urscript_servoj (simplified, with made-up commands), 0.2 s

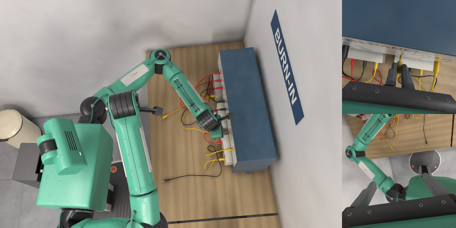R joints 128 -1 -60 83 -53 103 -83, 315 146 650, -3 26 -97, 11 -96 -26, 110. L joints 78 50 -83 106 59 -78 65, 653 261 165, 41 5 -91, 12 -99 0, 11. Torso joints 707. Base. Camera 529 -246 1611, -9 38 -92, 100 5 -8
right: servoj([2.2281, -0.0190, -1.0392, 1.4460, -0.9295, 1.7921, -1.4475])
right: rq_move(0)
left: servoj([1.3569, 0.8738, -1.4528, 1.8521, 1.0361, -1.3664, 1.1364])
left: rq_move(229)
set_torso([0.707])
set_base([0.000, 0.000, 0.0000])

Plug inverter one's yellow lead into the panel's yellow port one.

right: servoj([2.2268, -0.0188, -1.0400, 1.4447, -0.9302, 1.7924, -1.4495])
left: servoj([1.3568, 0.8546, -1.4486, 1.8041, 1.0408, -1.3558, 1.1083])
left: rq_move(255)
set_base([0.000, 0.000, -0.0001])
